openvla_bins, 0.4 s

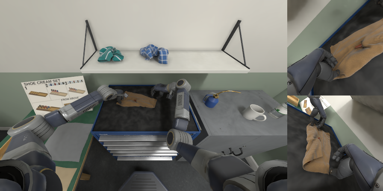R 90 2 744, -22 56 80, -79 -59 19, 28, tips 15 25 125, 21 68 125, 4 69 125, -12 69 121, -27 71 109. L -175 41 748, 1 67 74, -14 74 -66, 13, tips 15 -33 124, 21 -62 125, 4 -61 125, -12 -62 122, -27 -63 110. Base. Head 0 46. Camera 1548, 0 -70 -72

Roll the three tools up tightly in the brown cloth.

128 128 128 128 128 128 75 128 128 128 128 128 128 128 128 128 128 128 128 128 128 128 128 128 128 128 128 128 0 128 125 128 128 129 128 128 132 128 128 132 128 128 134 128 128 128 128 128 128
